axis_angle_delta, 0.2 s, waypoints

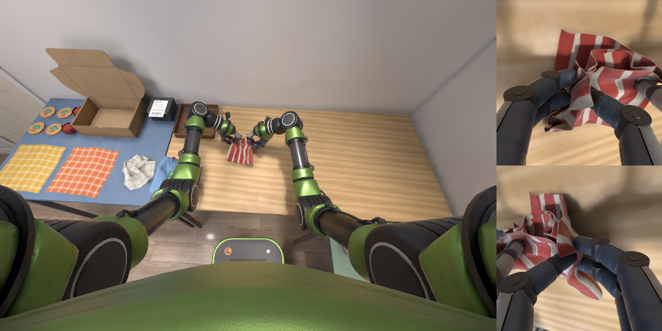R 600 -28 68, 6 34 -94, -19 -92 -34, 0, tips 0 -10 145, 12 2 145, -12 3 146. L 619 62 64, 5 -35 -94, -23 -92 33, 0, tips 0 3 144, 12 -10 149, -12 -15 143. Base. Head 0 63. Camera 98 0 829, 45 0 -89, 0 -100 0

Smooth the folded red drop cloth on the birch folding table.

right position: 0.2 -0.2 -1.1; rotation: -0.44 0.90 0.00 1.7; thumb: 0.0 2.9 -1.7; index: 0.0 -2.0 -1.2; middle: 0.0 -2.3 -1.3
left position: 0.4 0.0 -1.0; rotation: 0.68 0.73 0.00 1.9; thumb: 0.0 -2.7 -1.9; index: 0.0 3.1 -1.6; middle: 0.0 1.0 -0.4
base: 0.0 0.0 0.0
